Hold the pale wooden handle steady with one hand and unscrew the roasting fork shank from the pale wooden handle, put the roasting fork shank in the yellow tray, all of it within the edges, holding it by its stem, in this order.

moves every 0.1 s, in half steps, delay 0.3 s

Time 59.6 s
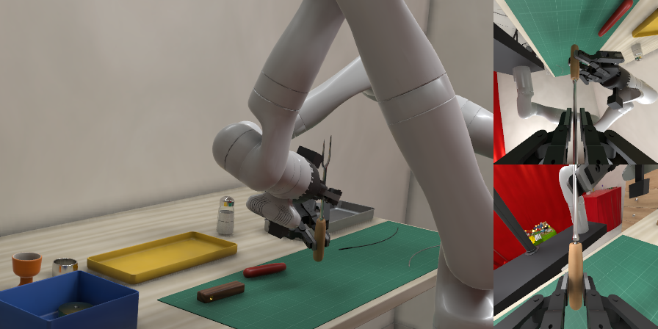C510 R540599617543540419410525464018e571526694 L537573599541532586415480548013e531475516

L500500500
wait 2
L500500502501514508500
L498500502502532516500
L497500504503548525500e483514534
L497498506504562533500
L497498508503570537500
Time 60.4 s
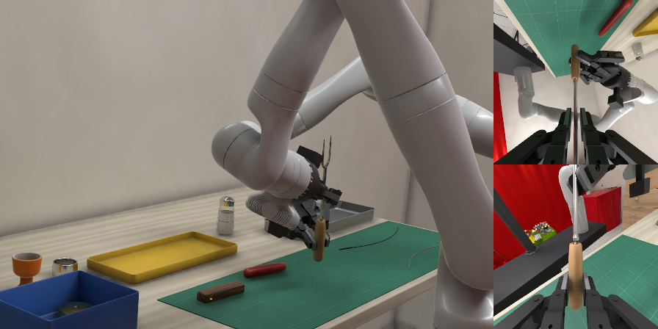C510 R540600617543540419410525464018e571526694 L537573599543533584417477551013e531475516

L499498506505574539500
L501498506505578541500
L501498508504582543500
L503498510504584543500
L505498509504584545500
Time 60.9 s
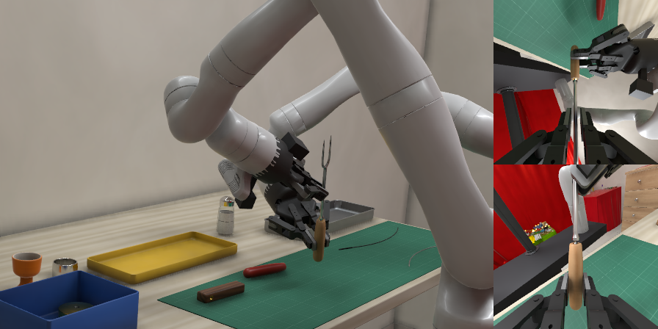C510 R540600617543540419410525464018e571526694 L536572600570548552468457584013e527479527

L505496507504584545500
L505496507504584545500
L507498505504582545500
L509496505504582543500
L507496505504582545500
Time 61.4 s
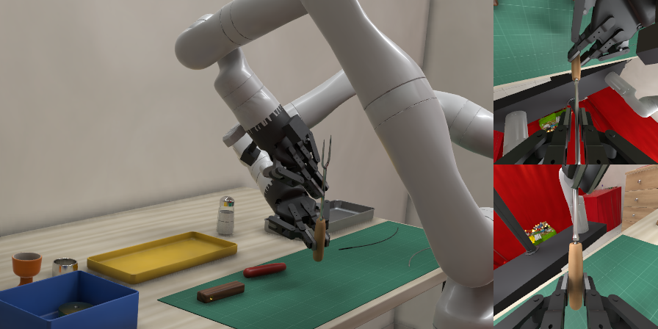C510 R540600617543540419410525464018e571526694 L537571602564577499552457573013e530482544

L508500503504582545500
L510498501506582545500
L510498499506584547500
L510498497506586547500
L508500497506584547500
